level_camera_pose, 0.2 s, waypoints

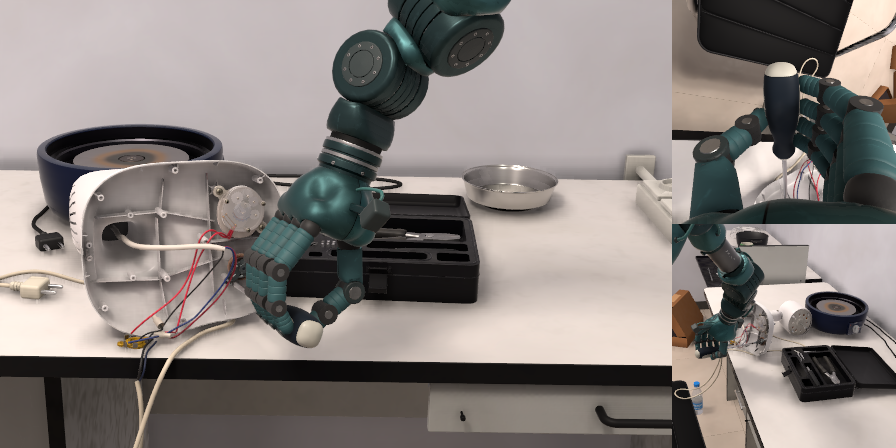R -34 421 943, -33 90 -30, -86 -42 -31, 24, tips 0 -23 144, 35 19 146, 12 20 146, -12 18 146, -35 16 146. Camera 510, 1 33 94, 100 -2 0
R491605486467590470414458469024t500500500i500500500m500500500r500500500l500500500

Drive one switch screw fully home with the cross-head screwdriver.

R491605486481595476410473465009t500528489i500487495m500486494r500489497l500490496
